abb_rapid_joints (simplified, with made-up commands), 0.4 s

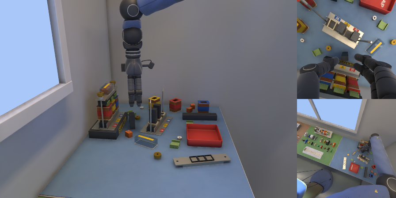R joints 94 54 -118 76 -67 8 5, 822 -586 988, -1 1 -100, -31 95 1, 43, tips 0 -33 177, 15 32 178, -15 32 178. Torso joints 899. Base. Camera 562 317 1322, 20 -92 -34, -98 -21 -1
MoveAbsJ [94.0,53.7,-117.6,75.7,-66.9,8.3,5.0], v10, fine, tool0;
g_MoveTo 42.9;
Set_thumb [0.0,-33.4,176.6];
Set_index [15.2,32.1,178.1];
Set_middle [-15.2,31.8,178.3];
Set_torso [898.8];
Set_base [0.0,0.0,0.0];

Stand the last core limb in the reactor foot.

MoveAbsJ [91.4,50.8,-119.7,71.5,-62.8,9.3,-0.3], v150, fine, tool0;
g_MoveTo 43.1;
Set_thumb [0.0,-32.9,176.6];
Set_index [15.2,32.2,178.0];
Set_middle [-15.2,32.2,178.4];
Set_base [-0.1,0.1,0.0];
